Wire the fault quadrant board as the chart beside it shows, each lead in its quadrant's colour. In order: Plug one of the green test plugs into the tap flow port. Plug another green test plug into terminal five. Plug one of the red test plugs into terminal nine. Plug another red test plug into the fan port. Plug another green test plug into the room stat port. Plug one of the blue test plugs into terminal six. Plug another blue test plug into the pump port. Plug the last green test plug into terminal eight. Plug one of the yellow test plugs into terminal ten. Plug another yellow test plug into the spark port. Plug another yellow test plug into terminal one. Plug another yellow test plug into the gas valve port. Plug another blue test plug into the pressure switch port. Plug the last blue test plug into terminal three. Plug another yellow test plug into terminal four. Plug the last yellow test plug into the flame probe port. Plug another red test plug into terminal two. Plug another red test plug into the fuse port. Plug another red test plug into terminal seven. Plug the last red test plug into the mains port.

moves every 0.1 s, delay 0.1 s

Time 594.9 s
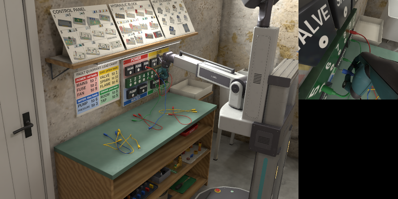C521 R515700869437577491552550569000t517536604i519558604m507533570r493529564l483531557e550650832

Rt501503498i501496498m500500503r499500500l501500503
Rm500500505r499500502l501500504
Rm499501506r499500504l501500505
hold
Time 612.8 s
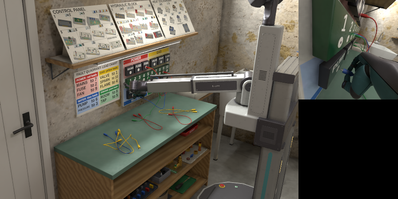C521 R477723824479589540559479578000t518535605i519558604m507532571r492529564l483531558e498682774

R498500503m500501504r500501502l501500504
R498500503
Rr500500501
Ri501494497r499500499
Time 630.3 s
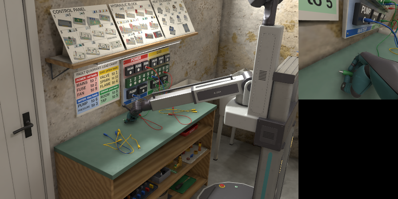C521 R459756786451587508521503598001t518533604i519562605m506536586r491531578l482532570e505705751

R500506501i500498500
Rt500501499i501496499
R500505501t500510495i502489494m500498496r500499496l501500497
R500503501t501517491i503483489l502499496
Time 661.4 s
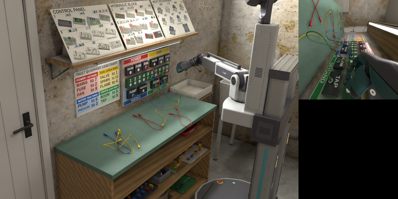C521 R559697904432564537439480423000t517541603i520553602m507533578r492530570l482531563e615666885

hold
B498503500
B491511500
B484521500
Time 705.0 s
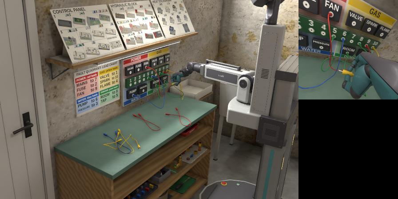C521 R548705853467594495455489588000t517536605i519558604m507532570r492529565l483531557e596661813

R499479527508518501500
R499480525509518501500
R498481524509518501500
R497481524508518501500
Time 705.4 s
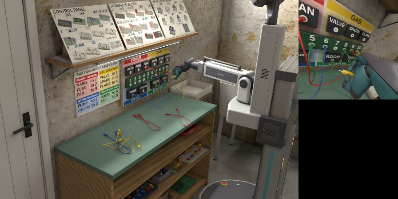C521 R548695865466593514480478595000t517536605i519558604m507532570r492529565l483531557e591656814

R496482523508519501500
R496484522509519501500
R495484521509518501500
R494485520508518502500
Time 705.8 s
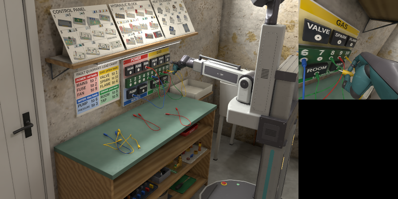C521 R547687875471590533506467594000t517536605i519558604m507532570r492529565l483531557e582653815

R492487520508518502500
R491488519508519502500
R490488519508519502500
R489489519508518502500
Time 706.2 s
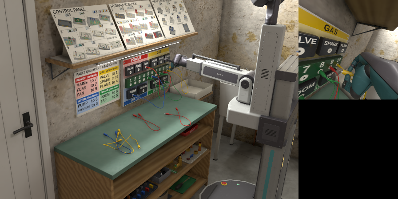C521 R545681883479584550531458585000t517536605i519558604m507532570r492529565l483531557e569652818

R487492519507516502500
R483494519506512501500
R482496518504508501500t501505497i501494497m500500499l500500499
R484499515t501503498i501496498m500500501l500500501
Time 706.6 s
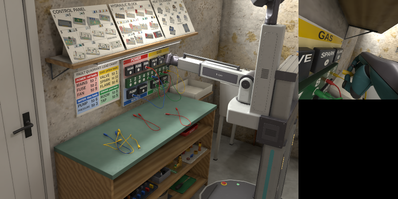C521 R540676892489578561550451571000t517536605i519558604m507532570r492529565l483531557e554653824

R489501510m500501503r499501501l501500503
R495501504m500501505r499501502l501500505
R499500501m500501505r499501503
Rm500500504r500500502l501501504
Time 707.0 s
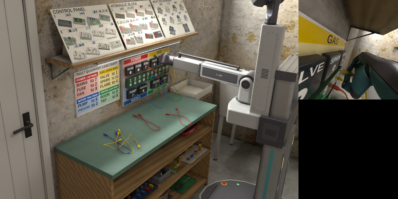C521 R535676896491577563553450569000t518535605i519558604m507533573r492529566l483531559e548653829

Rm500500503
hold
hold
hold
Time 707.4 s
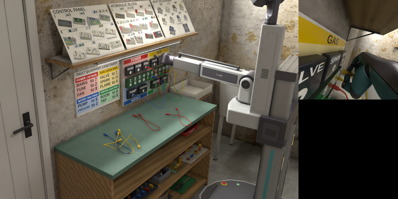C521 R535676896491577563552450569000t518535605i519558604m507533577r492530569l483531562e548653829

hold
R496498503499501498500
R492497505497502496500
R492498505498502497500
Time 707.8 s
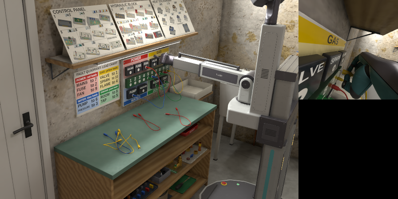C521 R535676896492578562552450569000t518535605i519558604m507533577r492530569l483531562e547653829

R495499504
R496500504
R497500503
R498500502
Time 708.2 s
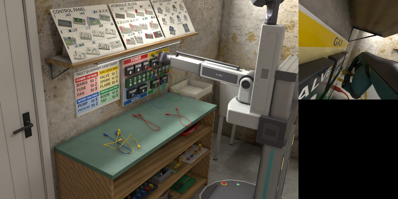C521 R532675898495579561552450569000t518535605i519558604m507533577r492530569l483531562e543652831

hold
hold
hold
R497501502t500506497i501494497l500500502
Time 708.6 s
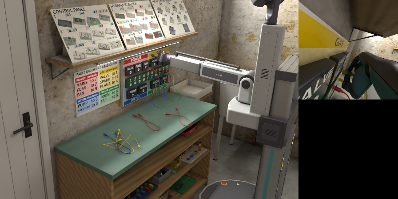C521 R532675898495579561552450569000t518535605i519558604m507533577r492530569l483531562e543652832

R495501503t500509495i501491495m500500498r500500498l501500500
R493502503t501511493i502489493m500500496r500500496l501500498
R492502504t502513492i503488492m500499496l501500497
R492502505t503514491i503487491m500499496r500499496l500500497
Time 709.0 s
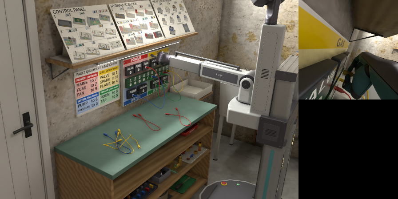C521 R530675899495579561552450569000t517536605i519557603m507533575r492530568l483531560e541652832

R492502505t503516490i503486490m500500497r499500496
R492502505t504518489i504485489m500500497
R491502505t505519487i504483488l501500499
Rt505519487i504484489r500500498
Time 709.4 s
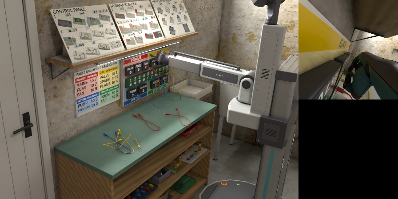C521 R529675900495579561553450569000t515536604i519556602m507533571r492529565l482531557e540652833

Rt505519487
hold
hold
R493504504
R493505504
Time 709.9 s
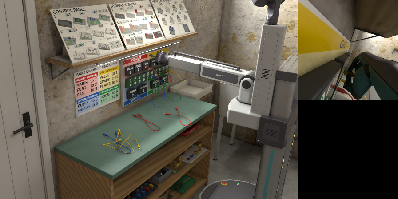C521 R529675900495579562553450569000t514537604i519556602m507532570r492529564l483531557e539652834

R493504503
hold
R496503503
R497503504
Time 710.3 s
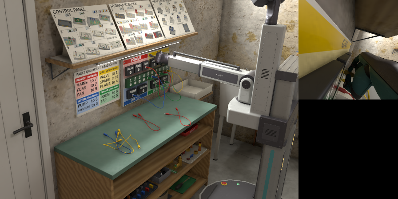C521 R528676900495579561553450569000t515537604i519557602m507532570r492529564l483531557e539652834

R496503504
hold
R495502503
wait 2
R499502501t502510494i502491495
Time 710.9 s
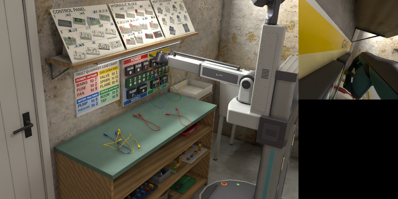C521 R528676900495579561553450569000t515537604i519557602m507532570r492529564l483531557e539652834

R501502500t501500500i500500499r500500499l501500500
R501503500t500499500i500501500r499500500l500499500
Rr499500500l500500501
Rt499499499i499500500r500501500l500500501
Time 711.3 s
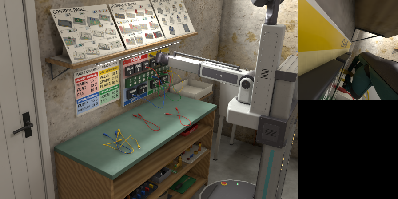C521 R528676900495579561552450569000t516536605i519559602m507532570r492529564l482530556e539652833

Rt499498499r501500500l501501500
Rt499495500i499504501m500500501l501500501
R500501500t500492500i498508502m500500503r500500503l500500503
Rt502495500i499509503m500502511r499499506l500500509
Rt502499500i499505502m500501508r499501510l500500506
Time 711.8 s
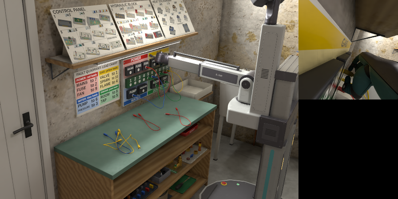C521 R528676900495579561552450569002t515530605i518563603m507532571r493529565l483531558e540653833

R500499500t502499500i500502501m500501508l500501508
R500495497t500496500i499504500m499501506r499502505
R503491492t500492501i499507500r499502504l500502506
R508488486m499503505l500501502
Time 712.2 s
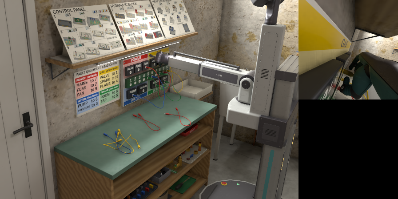C521 R528675899495579561552450569009t517527604i518569605m507534582r492530575l482531567e540652833

R511489479499499500500m500501502l500501502
R511493471498496499500m500502502l500500502
R507500463497492498500
R501507456496488498500
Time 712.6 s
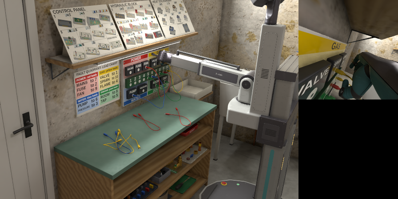C521 R532671890494580560550451571020t517521606i517575605m506536586r491532578l482532569e545648824

R495512451495485498500
R493515449494484497500
R491516450494483497500
R489518450494483497500
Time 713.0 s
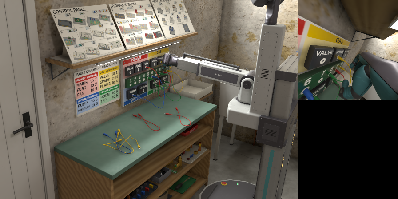C521 R531676870485584553533454582020t517521606i517575605m506536587r491532578l482532570e554649806

R488519451493483497500
R487519451493483498500
R486519451493483498500
R486520452493483498500
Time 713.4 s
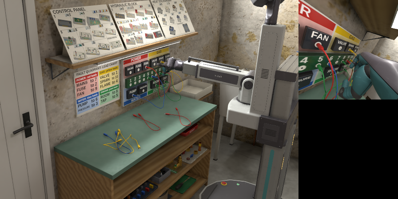C521 R526683848477588541509460591020t517521606i517575605m506536587r491532578l482532570e561652790

R485521453493482498500
R485521453493482498500
R485521453493482498500
R484521453493483498500
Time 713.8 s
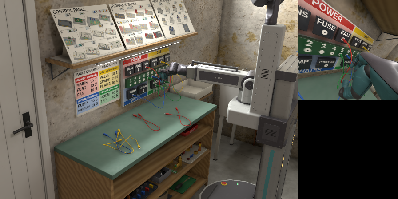C521 R520692826471592527485468594020t517521606i517575605m506536587r491532578l482532570e565656778

R484521453493483498500
R484522453493482498500
R484522453493482498500
R484522453493482499500
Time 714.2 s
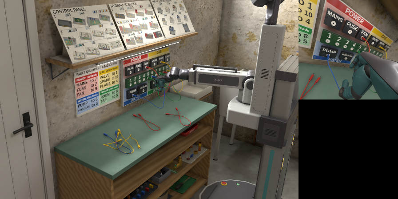C521 R513701805470595511461477589020t517521606i517575605m506536587r491532578l482532570e566660769

R484522453493482499500
R484522454493483498500
R484522454493483498500
R484522453493482499500
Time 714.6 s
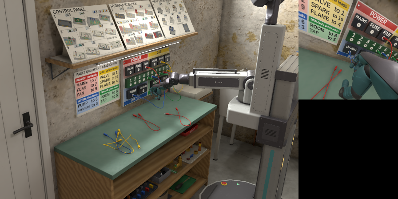C521 R507710784471596496440485578020t517521606i517575605m506536587r491532578l482532570e565665761

R484522453493482499500
R484522453493482499500
R484521453493482499500
R485522453493482499500
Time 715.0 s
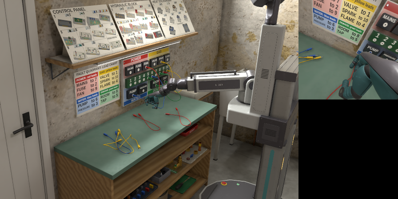C521 R500719763476595481421493561020t517521606i517575605m506536587r491532578l482532570e561671755

R485521452493482499500
R485522452493482499500
R485521452493482499500
R485522452493482499500
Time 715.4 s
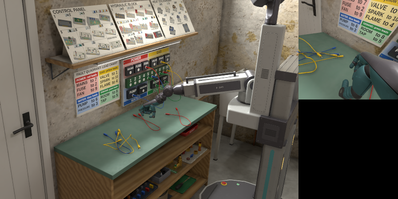C521 R495728742484593468408498540020t517521606i517575605m506536587r491532578l482532570e554678748

R485521452493482499500
R484522451493482500500
R485521453494483500500
R485520453494483499500
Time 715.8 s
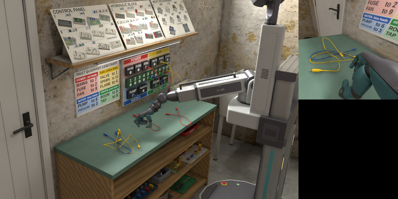C521 R489738720495590457401502515020t517521606i517575605m506536587r491532578l482532570e544687741

R487519457495484499500
R489515467496488500500
R493509480497492500500
R496504491
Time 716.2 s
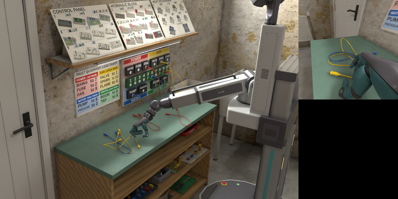C521 R484745702506588452400503493020t517521606i517575605m506536587r491532578l482532570e533695733

hold
hold
hold
hold
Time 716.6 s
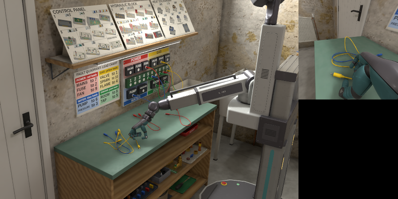C521 R484746700508587451401503489020t517521606i517575605m506536587r491532578l482532570e531696732

hold
R499500502
hold
hold
hold
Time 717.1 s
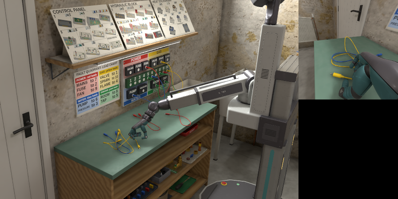C521 R483746700508587451401503490020t517521606i517575605m506536587r491532578l482532570e531696732

hold
R501503492499496500500t500502499i500498500
R502507483499493500500t500505499i500495500
R501510482500492501500
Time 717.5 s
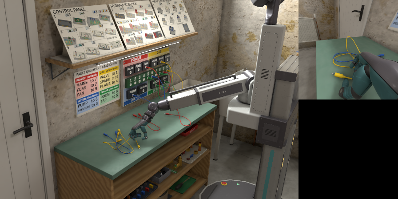C521 R484747698510586451401503486019t517521605i517574605m506536587r491532578l482532570e530697732

R501511485500493501500t500504499i500495500
R501511491499495500500i501495499
R501511496
R501511500t500502500
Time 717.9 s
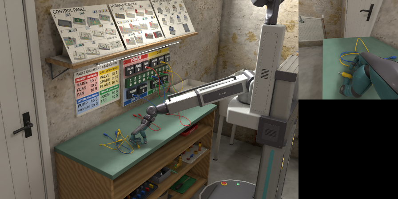C521 R484752692513586451403502477011t517526604i518568605m506536587r491532578l482532570e528701728

R500509500t500503500i500498500
R500505501t500500499i500498500
Rt501506498i501492497m500499497r500499497l501500498
Rt501501500i500500501m500500501r500500499l500501501
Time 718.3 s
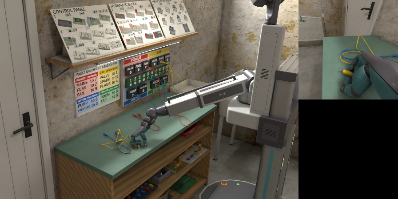C521 R484755691513586451403502477008t517528604i518566605m506536586r491532578l482532570e528705728

Rt501504499i501496498m500499499r500499498l501500500
Rt500498501i499504501m500501502r500500501l500501502
Ri499503501
hold
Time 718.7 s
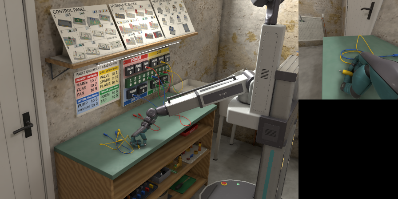C521 R484755692513586451403502477004t518531603i518564604m506536586r491531578l482532570e528705728

Rt500500501i500499500
R499500502t500504500i501495499r500500499
R499501503501500500500t500505500
R499503502t500505500i501495500
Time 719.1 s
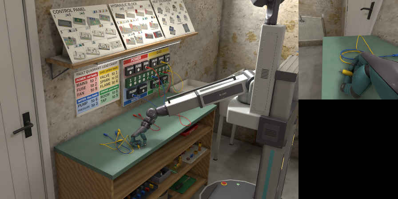C521 R484755692513586451403502477003t518531604i518563604m506537587r491532579l482533570e528705728

R499506501i501496499
R500505501i501495499
R500505501t500503498i501495497m500499499r500499498l501500499
R500504501t500510494i502488493m500498496r500499496l501499497
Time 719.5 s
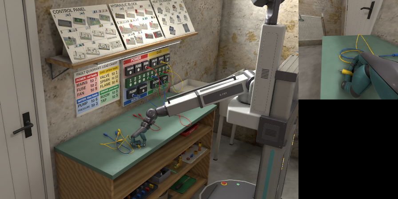C521 R484756692513587452403502478000t519535604i520559604m506537587r491532578l482533570e527705728

R500502501t501518490i503483488m500498496l502499496
Rt501518490i504483488m500498496r500499496l502499496
Rt501518489m500498496r500499496l502500496
Rm500498496r500499496l501499496
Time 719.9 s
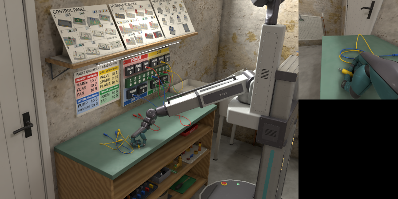C521 R484756692513587452403502478000t519535604i519556602m506534582r491530575l483531566e527705728

Rm500499496r500499496l501499496
Rt501518489m500499497l501500497
R500500501t500514492i502488492m500500499l501500500
R500498501t499505497i500498499m500501503r500501503l500501505
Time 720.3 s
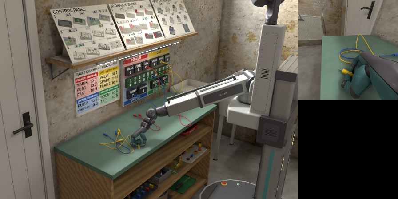C521 R484756692513587452403503478000t519536604i519556602m506533578r491529571l484531561e527705728

R500497501t498496500i498507502m500503506r500500505
R500497501t499493501i498509503m500503508r500501504
R500497501t499492501i499509502r500501503l499500502
Rt500496500i499505501l499500502
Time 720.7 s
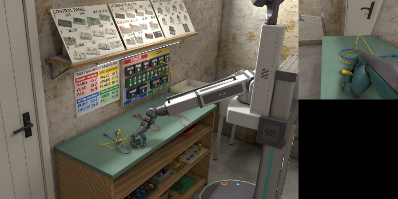C521 R484755692513587452403502478004t518531605i518564605m507536585r491530576l483531566e527704728

Rt500499499i500501500r500501502l499501505
R500500501t500501499
hold
R500502501t500504500i500497500
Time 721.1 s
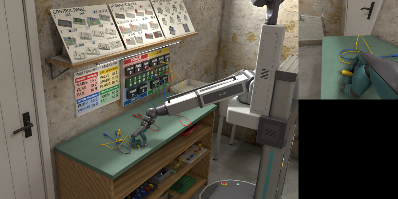C521 R484755692513587452403502478007t517529604i518567605m506536586r491531578l482532570e527704728

R500506501t500505500i500495499
R500508501
Ri500496500
R500506501i500496500
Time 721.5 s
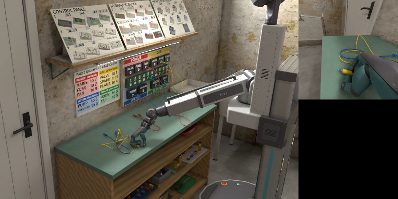C521 R484756692513587452403502478001t518533604i519562603m506536586r491531579l482532570e527705728

Rt499502500
Rt499503500i500501501
R500504500t499503499i501497499r500500499
R500503500t500511495i502490495m500499497r500499496l501500497
